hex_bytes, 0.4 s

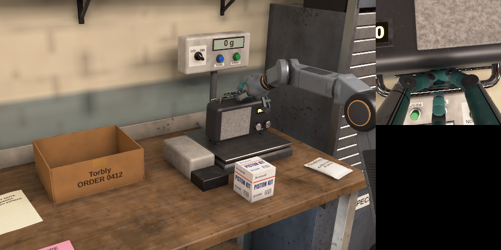R 198 446 1449, -49 52 70, -84 -51 -21, 0, tips 0 -6 147, 6 3 145, -4 4 146. Camera 676, 0 37 93, 100 -1 0

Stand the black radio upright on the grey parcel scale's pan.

7E38127C8800800800CD58005C78E1A4594C9265AA95F93B
